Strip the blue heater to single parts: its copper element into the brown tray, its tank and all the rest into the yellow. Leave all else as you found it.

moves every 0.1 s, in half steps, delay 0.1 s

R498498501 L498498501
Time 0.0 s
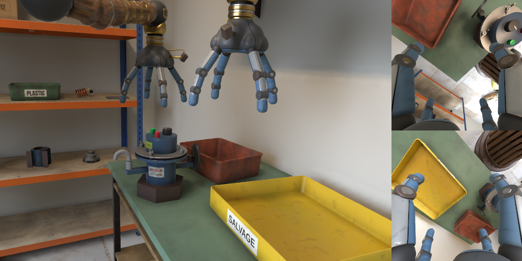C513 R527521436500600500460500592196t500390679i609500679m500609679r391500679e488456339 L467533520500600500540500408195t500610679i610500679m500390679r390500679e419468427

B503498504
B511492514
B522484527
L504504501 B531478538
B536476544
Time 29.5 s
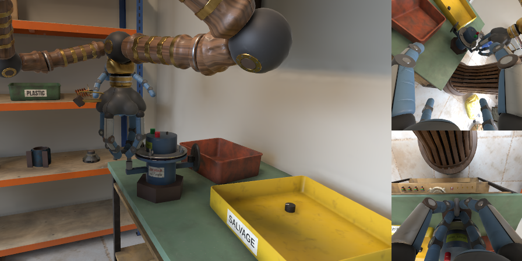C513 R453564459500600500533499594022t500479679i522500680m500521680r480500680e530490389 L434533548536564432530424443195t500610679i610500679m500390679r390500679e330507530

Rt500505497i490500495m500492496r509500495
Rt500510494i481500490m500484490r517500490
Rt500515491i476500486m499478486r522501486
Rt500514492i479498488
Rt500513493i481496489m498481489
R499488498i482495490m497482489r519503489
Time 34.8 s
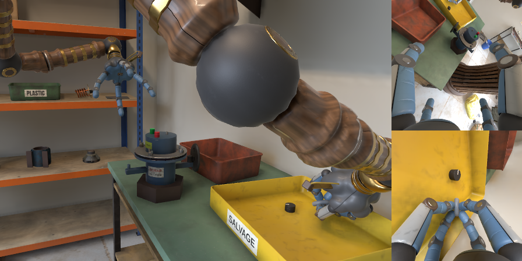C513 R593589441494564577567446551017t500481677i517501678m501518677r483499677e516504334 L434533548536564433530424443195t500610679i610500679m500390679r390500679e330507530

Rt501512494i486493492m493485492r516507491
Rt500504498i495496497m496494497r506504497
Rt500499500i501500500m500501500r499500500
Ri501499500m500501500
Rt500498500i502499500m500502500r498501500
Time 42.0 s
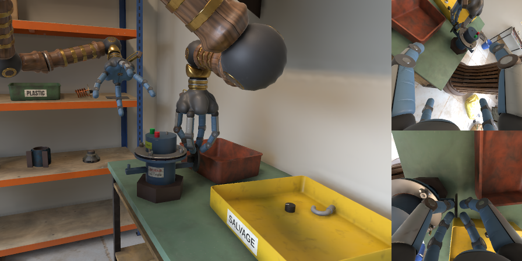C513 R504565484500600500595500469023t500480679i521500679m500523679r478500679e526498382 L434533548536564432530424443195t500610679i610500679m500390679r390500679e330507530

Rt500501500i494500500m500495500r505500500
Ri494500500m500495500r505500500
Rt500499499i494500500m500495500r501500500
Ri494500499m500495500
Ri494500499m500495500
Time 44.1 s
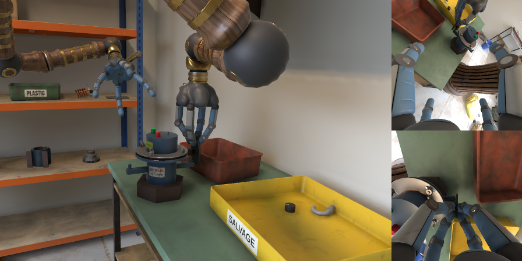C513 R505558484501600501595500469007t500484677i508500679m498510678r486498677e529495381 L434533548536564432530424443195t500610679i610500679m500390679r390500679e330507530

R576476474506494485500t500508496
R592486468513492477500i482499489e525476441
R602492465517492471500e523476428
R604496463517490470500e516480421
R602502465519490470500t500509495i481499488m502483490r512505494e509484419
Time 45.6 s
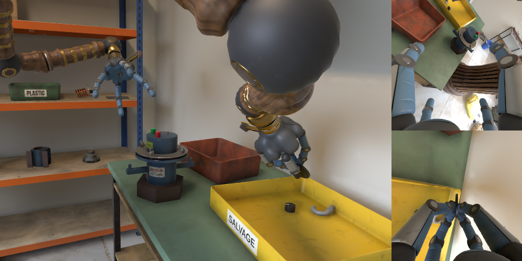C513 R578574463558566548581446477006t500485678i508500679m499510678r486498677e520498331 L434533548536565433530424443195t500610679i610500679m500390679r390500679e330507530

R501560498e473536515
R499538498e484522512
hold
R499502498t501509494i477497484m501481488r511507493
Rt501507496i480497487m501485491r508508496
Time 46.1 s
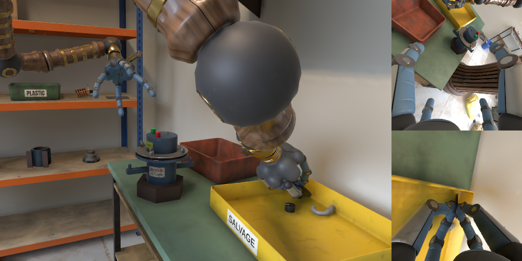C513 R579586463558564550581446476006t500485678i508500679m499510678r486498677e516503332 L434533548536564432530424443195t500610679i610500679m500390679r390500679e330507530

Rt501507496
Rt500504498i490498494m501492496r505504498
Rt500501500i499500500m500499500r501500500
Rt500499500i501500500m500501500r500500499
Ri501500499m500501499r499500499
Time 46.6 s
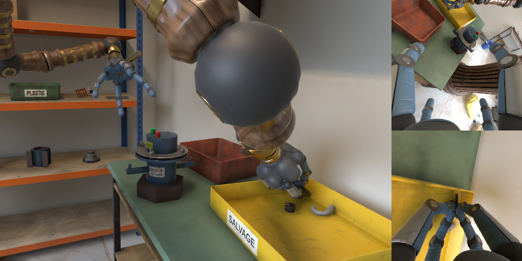C513 R579586463558564550581446476009t500483678i510500680m499511679r485497678e516503332 L434533548536564432530424443195t500610679i610500679m500390679r390500679e330507530

Rt500498499i501500499m500501499r498501499
Rt500498499i502500499m500502499r497501500
Rt500491500i510500500m500510500r491502501
Ri512500500m501510500r490502501
Rt500494501r493502501
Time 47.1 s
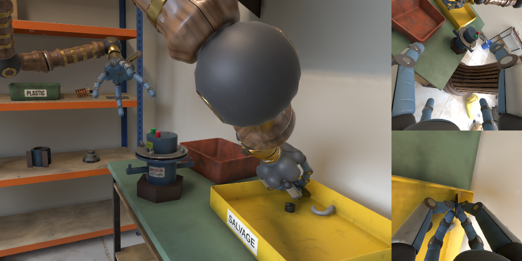C513 R579586463558564550581446476021t500477678i515500679m499517678r480498678e516503332 L434533548536564432530424443195t500610679i610500679m500390679r390500679e330508530

Rt500500501
R493490494t500503501r501501501
R484472485
R475456480m500501500
R471448483e509478476
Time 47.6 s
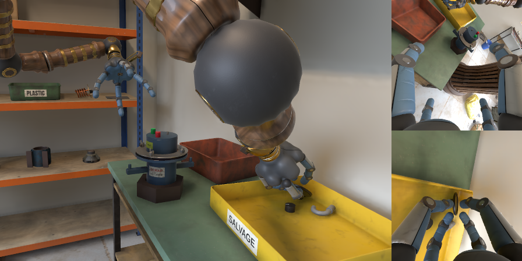C513 R577582461558564550580446476028t500476679i523500679m500523679r476500679e515502328 L435533548536564432530423443195t500610679i610500679m500390679r390500679e330508530

R459442492497500503500
R440438499491504508500
R420442504487506515500e525480514
R410448507484506520500e532480528
R406452508481508522500e530488542
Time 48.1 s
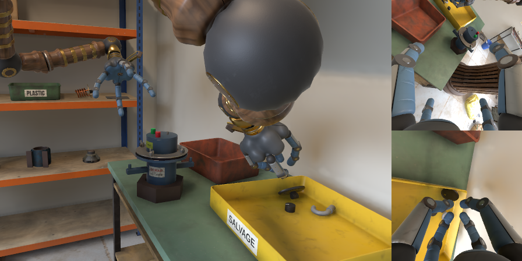C513 R561567459554572544584451477028t500476679i524500679m500524679r476500679e520496327 L434533548536564432530424443195t500610679i610500679m500390679r390500679e330507530

R402458507481508524500e523498550
R402460507483508524500e517506557
R402462507483508524500e513512562
R400466507483508524500e509516569
R400468509483508524500e504518574
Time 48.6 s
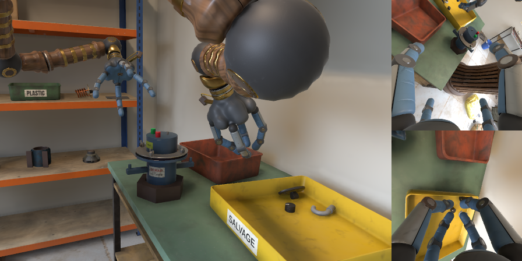C513 R535556461540588528591466477028t500476679i524500679m500524679r476500679e524497340 L434533548536564432530424443195t500610679i610500679m500390679r390500679e330508530

R400468507482510526500e499522577
R398468506482510526500e494524577
R400468507485508525500e507506577
R400468507485508525500e532472578
R403468505484508527500e548446580
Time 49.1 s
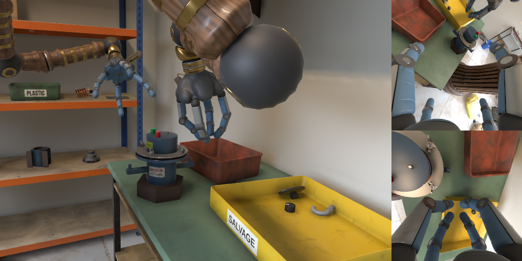C513 R507548463520597512595484473028t500476679i524500679m500524679r476500679e527499359 L434533548536564432530424443195t500610679i610500679m500390679r390500679e330507530

R401468505484508527500e550436581
R405470504487506523500e546432578
R412472504491504518500e530446569
R427476502495504511500e508480552
R446482501498502506500e494502536
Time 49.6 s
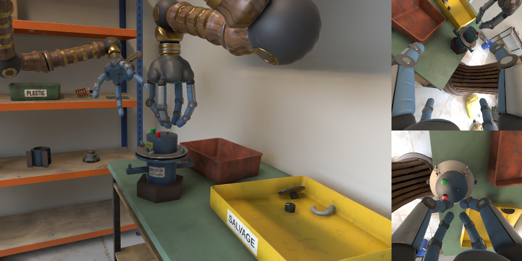C513 R482540464502600500595498469028t500477679i524500679m500524679r476500679e536485378 L434533548536564432530424443195t500610679i610500679m500390679r390500679e330507530

R467490499e494506521
R486496498
hold
hold
hold
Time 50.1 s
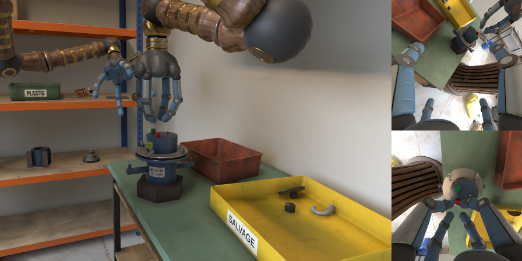C513 R476539464501600500595499469028t500477679i524500679m500524679r476500679e535486381 L434533548536564432530424443195t500610679i610500679m500390679r390500679e330508530

R502524499499500502500
R506546500501502502500
R504550499
R502540499e494510492
R499524498500500500500
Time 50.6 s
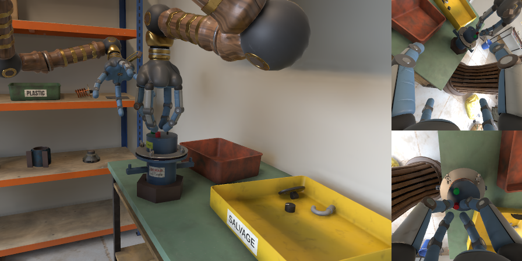C513 R477548465499600500595501468028t500477679i524500679m500524679r476500679e533490377 L434533548536564432530424443195t500610679i610500679m500390679r390500679e330508530

hold
hold
hold
Rt500503500i497500500m500497500r503500500
Rt500505500i494500500m500495500r506500500
Rt500505500
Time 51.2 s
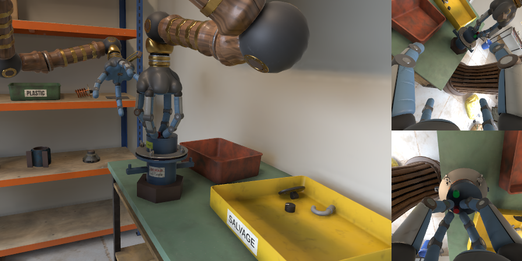C513 R477550465500600500595500468024t500479679i521500679m500522679r478500679e533490377 L434533548536564432530424443195t500610679i610500679m500390679r390500679e330508530

Rt500506500i494500500m500495500r506500500
Rt500505500i494500500m500495500r506500500
Rt500506500i494500500m500495500r506500500
Rt500501499i493500499m500494500r501500499
Ri498500499m500494500
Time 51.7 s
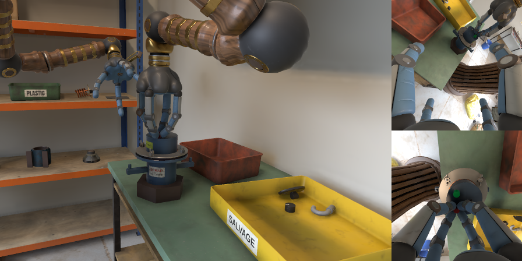C513 R477549465499600500595500468012t500485680i515500681m500516680r484500681e533490377 L434533548536564432530424443195t500610679i610500679m500390679r390500679e330508530

Rt500507496i490500494m500492495r512499494
Rt500514493i483500489m501485489r521500489
Rt500518490i477500485m501479485r527500484
Rt500513493i484500490m500486491r519500489
R501494496t500512494
R501480496i484499491
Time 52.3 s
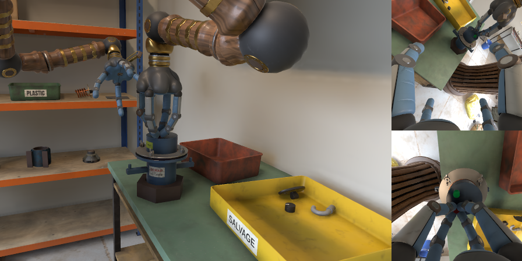C513 R477549465499600500595500468010t500486679i513501679m500515678r485501680e533490377 L434533548536564432530424443195t500610679i610500679m500390679r390500679e330508530

R502466494i482499490m500484491r520499489
R513468485t500512493
R529478473e515482469
R554496457500502500500e518480437
R573514442e513484410
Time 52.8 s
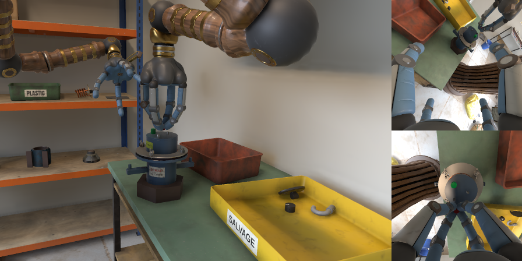C513 R484544460500600500594500467010t500486679i513501679m500515679r485501680e536486370 L434533548536564432530423443195t500610679i610500679m500390679r390500679e330508530

R581528436500504500500e506486400
R581532436t500513493i481499489m499482490r521499488e502484401
R581534436500504500500t500514492i479499487m499480488r523498486e498482406
R581536436t500515491i478499486m499479487r524498485e493484410
R578538437500504500500e489484416
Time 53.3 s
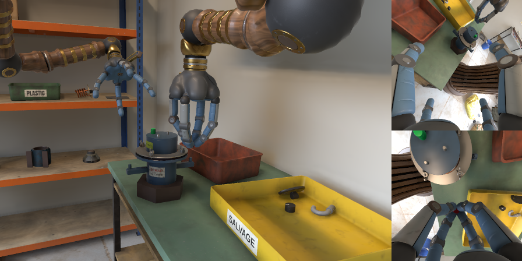C513 R506553443499600500594501465009t500486679i513501679m500514679r485500680e536482342 L434533548536564432530423443195t500610679i610500679m500390679r390500679e330508530

R580538438r524499485e487484423
R580538438499504498500t500516491i478499486r525499485e485486429
R578540437e485486437
R578542437500504500500e484484441
R578542437e482488447
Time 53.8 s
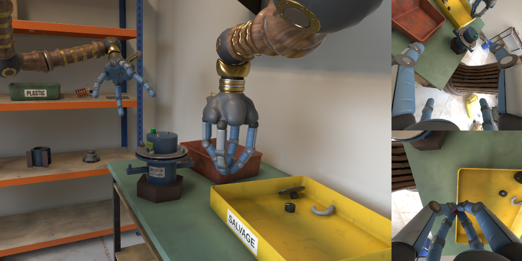C513 R528564426499600500592500461009t500486679i513501679m500515679r485501680e531478323 L434533548536564432530424443195t500610679i610500679m500390679r390500679e330507530

R578544439501504498500e482492455
R575548441501504498500e483496464
R573550442e486498471
R569554447500502500500e487504480
R556556456501504498500e488510490
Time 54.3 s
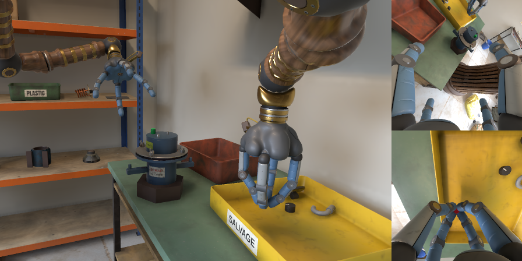C513 R549578410499600500591501459009t500486679i513501679m500515679r485501680e527477313 L434533548536564433530424443195t500610679i610500679m500390679r390500679e330508530

R541556466501502498500e490514497
R523550479e492518506
R507544492e493520510
R498540499i478498486m499478486r525499484e494520513
R498536499
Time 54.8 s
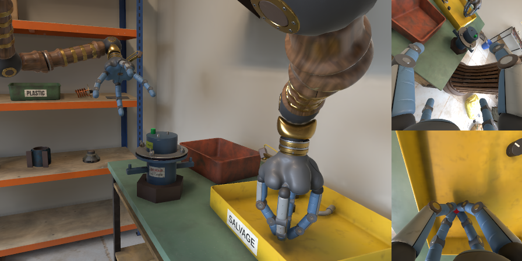C513 R555592406499600500591501458009t500486679i513501679m500515679r485501680e524481314 L435533548536565433530424443195t500610679i610500679m500390679r390500679e330507530

R498520499
hold
R498500499
hold
Rt500512493i483499490m499484490r519499489
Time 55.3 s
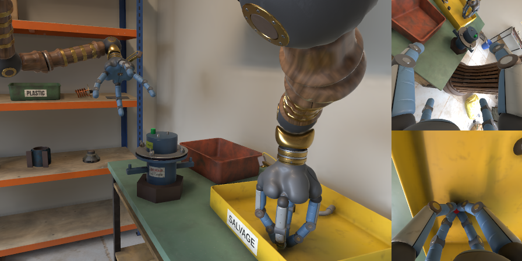C513 R555595406500600500591500458009t500486679i513500679m500514679r485501680e524483315 L434533548536564433530424443195t500610679i610500679m500390679r390500679e330507530

Rt500504498i494500497m500494497r507500497
Rt500499500i501500500m500501500r499500500
Rt500499500i501500500m500501500r499500500
R498500499500498500500t500498500i502500500m500502500r498500500
Rt500498499i502500499m500502499r498500499
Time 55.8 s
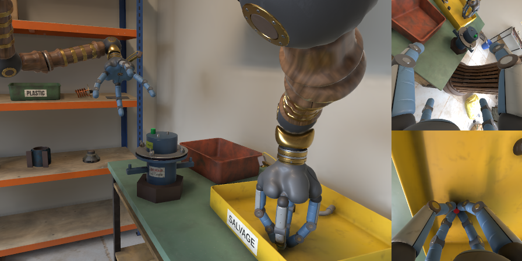C513 R555595406500600500591500459013t500484680i515501680m500517679r483501680e524483315 L434533548536564433530424443195t500610679i610500679m500390679r390500679e330507530

R499496498t500494499i506500499m500505499r494500499
R499474498t500492499i509499499m500508500r491499499
R496450501500502500500t500494500i507499500m500506501r493499500
R485428510r497499500e513470491
R471418521500500500500e518468495
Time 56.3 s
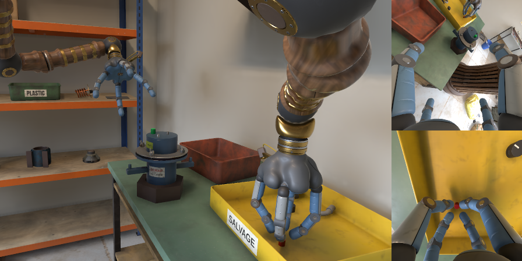C513 R553585407500600500591500458028t500476679i523500679m500524679r475500679e525479313 L435533547536564432530424443195t500610679i610500679m500390679r390500679e330507530

R454420537500498500500r501500500e519476507
R437430551e521488523
R427440558500496500500e523496536
R422448563e522506546
R419454564499496502500e522510554
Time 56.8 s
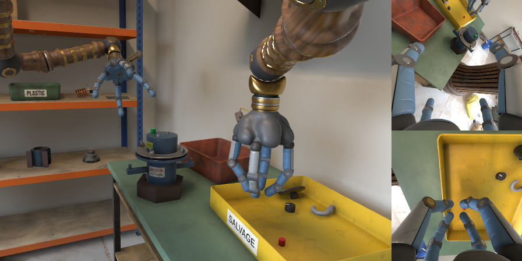C513 R537567420501600501592499460029t500476679i523500679m500524679r476500679e530476318 L434533548536564432530424443195t500610679i610500679m500390679r390500679e330508530

R419458566e523512563
R419460566500496500500e522516569
R419464566e520518575
R417466565499496502500e518518582
R419466566e514518587
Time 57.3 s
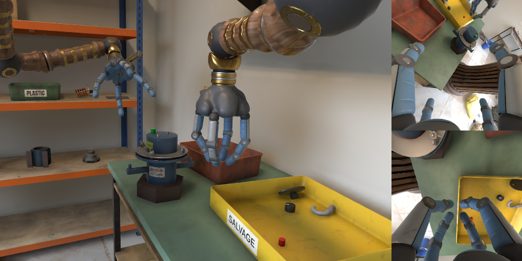C513 R515556439500600500593500463029t500476679i523500679m500524679r476500679e535480337 L434533548536564432530424443195t500610679i610500679m500390679r390500679e330507530

R419466564500496500500e511518591
R417466564e508518596
R417466564500498500500e504516601
R417466564500496500500e499514604
R417466565502496501500e492512606
